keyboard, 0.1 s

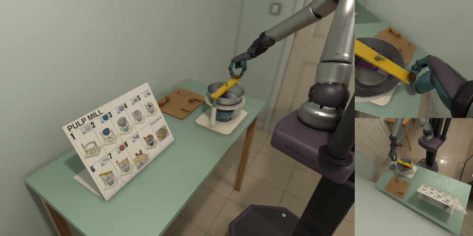R 321 505 1164, 0 100 0, -80 0 59, 19, tips 10 30 123, 25 65 125, 7 64 125, -10 43 56, -22 42 51. Base. Camera 719, 1 56 83, 100 -1 0

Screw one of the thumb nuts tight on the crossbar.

> a1 z4 thumb 0 -2 0 index 0 3 0 middle 0 3 0
